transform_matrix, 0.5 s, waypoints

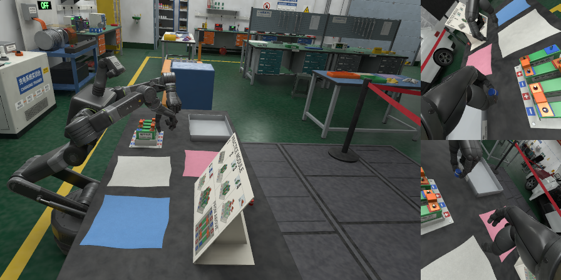R 500 -261 963, 0 0 -100, 82 57 0, 49, tips 14 15 124, 24 79 125, 6 79 125, -10 40 66, -22 39 60. L 513 -33 938, 0 0 -100, -34 94 0, 6, tips 15 -32 124, 15 -60 126, 7 -45 63, -10 -43 56, -22 -42 51. Base. Camera 606 -1497 1513, 9 90 -44, 100 -6 8
right matrix: -0.575 0.818 0.003 0.500 0.818 0.575 -0.001 -0.261 -0.002 0.002 -1.000 0.963; gripper: 0.049; thumb: 0.014 0.015 0.124; index: 0.024 0.079 0.125; middle: 0.006 0.079 0.125; ring: -0.010 0.040 0.066; little: -0.022 0.039 0.060
left matrix: -0.939 -0.344 0.001 0.513 -0.344 0.939 -0.005 -0.033 0.001 -0.005 -1.000 0.938; gripper: 0.006; thumb: 0.015 -0.032 0.124; index: 0.015 -0.060 0.126; middle: 0.007 -0.045 0.063; ring: -0.010 -0.043 0.056; little: -0.022 -0.042 0.051
base: 0.000 0.000 0.000

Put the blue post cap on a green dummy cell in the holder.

right matrix: -0.575 0.818 0.003 0.500 0.818 0.575 -0.002 -0.261 -0.003 0.001 -1.000 0.963; gripper: 0.048; thumb: 0.015 0.016 0.124; middle: 0.006 0.078 0.125; little: -0.021 0.039 0.060
left matrix: -0.939 -0.344 0.000 0.458 -0.344 0.939 0.008 -0.067 -0.003 0.007 -1.000 0.965; gripper: 0.000; thumb: 0.016 -0.043 0.121; index: 0.017 -0.048 0.122; middle: 0.007 -0.045 0.062; little: -0.021 -0.040 0.052
